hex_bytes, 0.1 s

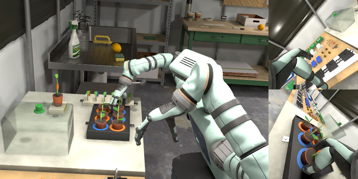R -31 651 1274, 0 100 0, -64 0 -77, 56, tips 13 5 105, 18 73 105, 3 73 106. L 89 426 669, 0 100 0, 99 0 13, 81, tips 13 10 103, 18 -89 104, 3 -90 105. Base. Camera 704, 3 40 92, 100 -7 0

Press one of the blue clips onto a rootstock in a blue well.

7FE8007978008008004BF800800800800800800800800800800800800800800800000800800800800800800800800800800800800
